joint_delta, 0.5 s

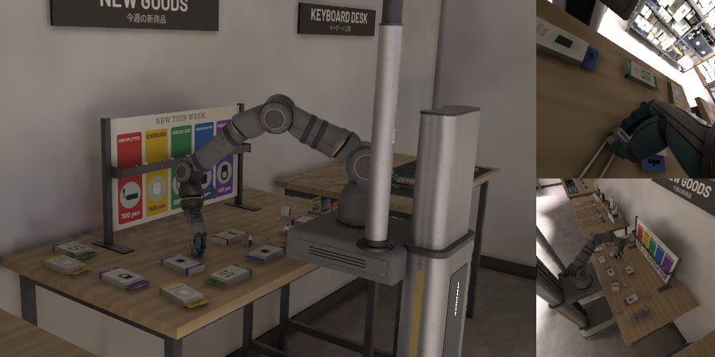R joints -32 56 -13 78 34 65 -142, 451 215 24, 21 -13 -97, -80 54 -25, 14, tips 13 25 104, 18 51 105, 3 51 105. Torso joints 575. Base. Camera -681 1474 622, 57 -79 -22, -81 -59 3

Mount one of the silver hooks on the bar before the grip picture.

R441425495652569400568486t501511497i500493498m500496498 B500500500
